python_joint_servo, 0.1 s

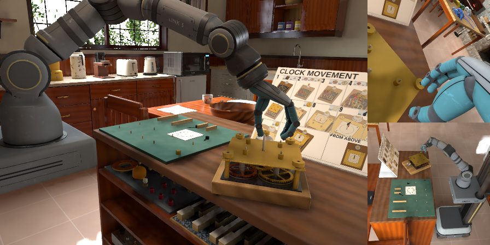R joints 16 45 -52 85 56 35 -32, 415 -440 155, -1 1 -100, 58 -82 -1, 34, tips 13 16 105, 20 63 105, 5 62 105. Torso joints 594. Base. Camera -99 -719 323, 65 71 -26, 74 -67 1
arm.servo_j([0.275, 0.789, -0.916, 1.486, 0.986, 0.611, -0.558])
arm.gripper.move(0.034)
arm.move_thumb(0.013, 0.016, 0.105)
arm.move_index(0.020, 0.063, 0.105)
arm.move_middle(0.005, 0.062, 0.105)
torso.move(0.594)
base.move(0.000, 0.000, 0.000)

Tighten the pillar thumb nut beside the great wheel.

arm.servo_j([0.605, 0.873, -0.694, 1.150, 1.084, 0.849, -0.977])
arm.move_thumb(0.013, 0.015, 0.105)
arm.move_index(0.021, 0.062, 0.105)
